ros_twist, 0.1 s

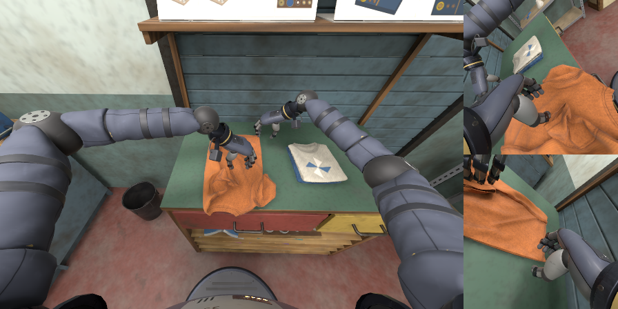R 674 -154 878, 13 1 -99, 30 95 5, 40, tips 14 19 124, 21 75 125, 4 75 125, -12 75 122, -28 77 109. L 480 -29 897, 5 4 -100, -13 99 4, 41, tips 15 -19 124, 21 -75 125, 4 -75 125, -13 -75 122, -28 -77 109. Base. Head 0 47. Camera 130 0 1332, 68 0 -73, 0 -100 0

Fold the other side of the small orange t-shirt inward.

right_twist: {linear: {x: 0.089, y: 0.033, z: -0.055}, angular: {x: 0.00, y: 0.00, z: 0.00}}
right_gripper: {position: 0.040}
right_thumb: {thumb_x: 0.000, thumb_y: 0.000, thumb_z: 0.000}
right_index: {index_x: 0.000, index_y: 0.000, index_z: 0.000}
right_middle: {middle_x: 0.000, middle_y: 0.000, middle_z: 0.000}
right_ring: {ring_x: 0.000, ring_y: 0.000, ring_z: 0.000}
right_little: {little_x: 0.000, little_y: 0.000, little_z: 0.000}
left_twist: {linear: {x: -0.067, y: -0.151, z: -0.016}, angular: {x: 0.03, y: 0.15, z: -0.19}}
left_gripper: {position: 0.042}
left_thumb: {thumb_x: 0.000, thumb_y: 0.000, thumb_z: 0.000}
left_index: {index_x: 0.000, index_y: 0.000, index_z: 0.000}
left_middle: {middle_x: 0.000, middle_y: 0.000, middle_z: 0.000}
left_ring: {ring_x: 0.000, ring_y: 0.000, ring_z: 0.000}
left_little: {little_x: 0.000, little_y: 0.000, little_z: 0.000}
cmd_vel: {linear: {x: 0.000, y: 0.000}, angular: {z: 0.00}}
head: {pan: 0.00, tilt: 0.00}
